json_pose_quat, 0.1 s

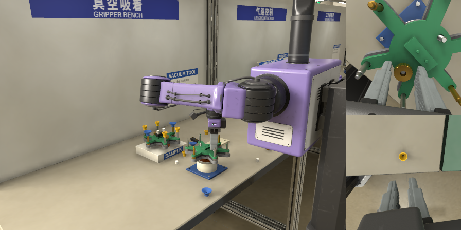R 248 -604 197, 0 0 -100, 8 -100 0, 18. L 350 14 127, 0 0 -100, 56 -83 0, 37. Base. Camera -254 926 585, 64 -71 -29, -75 -67 -3
{"right": {"position": [0.248, -0.604, 0.197], "rotation": [0.001, 0.999, 0.040, 0.001], "gripper": 0.018}, "left": {"position": [0.350, 0.014, 0.127], "rotation": [0.001, 0.956, 0.293, 0.002], "gripper": 0.037}, "base": [0.000, 0.000, 0.000]}

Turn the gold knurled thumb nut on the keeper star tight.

{"left": {"position": [0.350, 0.013, 0.128], "rotation": [0.001, 0.819, 0.574, 0.002]}}
